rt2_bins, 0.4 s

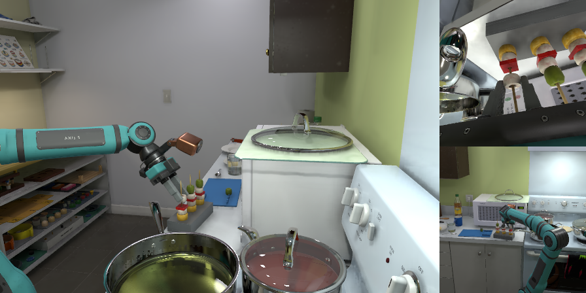R 475 135 117, 59 -19 -79, 31 95 0, 28. Base. Camera 642 -783 491, -5 97 -23, 100 5 -2

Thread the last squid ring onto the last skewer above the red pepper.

0 128 128 121 128 128 128 192 128 128 128
